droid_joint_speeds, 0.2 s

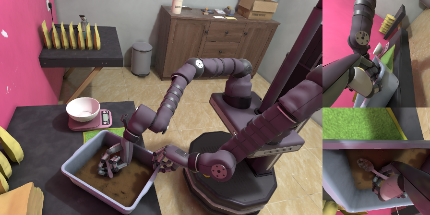R joints -13 82 35 55 -81 33 -118, 852 197 65, 92 30 -26, -33 23 -92, 0, tips 20 54 131, 22 69 141, 5 69 141, -9 32 68, -22 32 60. L joints 17 26 -5 124 -76 -42 -6, 637 254 81, 54 -13 -83, -45 79 -41, 0, tips 14 -33 139, 23 -49 140, 6 -47 140, -9 -37 58, -23 -35 52. Torso joints 286. Camera 824 692 735, -27 -74 -61, -96 25 13

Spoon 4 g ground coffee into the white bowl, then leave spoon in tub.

[0.00, 0.00, 0.00, 0.00, 0.00, 0.00, 0.00, 0.96, 0.000, 0.000, 0.000, -0.003, 0.018, 0.000, -0.003, 0.017, 0.000, 0.000, -0.007, -0.008, 0.002, -0.002, -0.006, 0.00, 0.00, 0.00, 0.00, 0.00, 0.00, 0.00, 1.00, 0.000, 0.000, 0.000, 0.000, 0.000, 0.000, 0.000, 0.000, 0.000, 0.000, 0.000, 0.000, 0.000, 0.000, 0.000, 0.000]
